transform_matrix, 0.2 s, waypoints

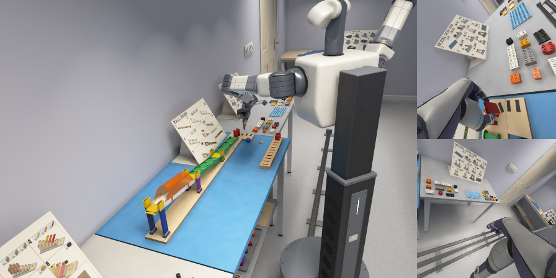R 409 -473 334, 0 0 -100, 100 0 0, 96, tips 15 -12 123, 21 106 124, 4 106 125, -13 107 122, -28 104 102. L 702 108 98, 4 18 -98, -98 22 1, 13, tips 15 -27 124, 15 -65 125, 6 -45 63, -10 -43 56, -22 -42 51. Base. Camera -959 860 842, 87 -26 -42, -33 -94 -9
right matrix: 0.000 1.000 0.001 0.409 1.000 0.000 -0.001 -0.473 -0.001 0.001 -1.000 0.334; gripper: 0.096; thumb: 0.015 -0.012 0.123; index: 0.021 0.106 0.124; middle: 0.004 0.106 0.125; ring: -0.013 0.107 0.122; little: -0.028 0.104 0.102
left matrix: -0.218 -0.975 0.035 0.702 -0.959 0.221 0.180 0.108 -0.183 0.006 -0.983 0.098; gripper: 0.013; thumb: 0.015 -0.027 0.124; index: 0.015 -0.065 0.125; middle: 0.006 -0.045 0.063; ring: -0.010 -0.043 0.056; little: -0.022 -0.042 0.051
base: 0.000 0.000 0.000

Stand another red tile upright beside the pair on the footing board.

right matrix: 0.000 1.000 0.001 0.409 1.000 0.000 0.000 -0.473 0.000 0.001 -1.000 0.334
left matrix: -0.291 -0.955 0.060 0.718 -0.940 0.297 0.171 0.116 -0.181 -0.007 -0.983 0.071; gripper: 0.000; thumb: 0.016 -0.036 0.122; index: 0.016 -0.057 0.123
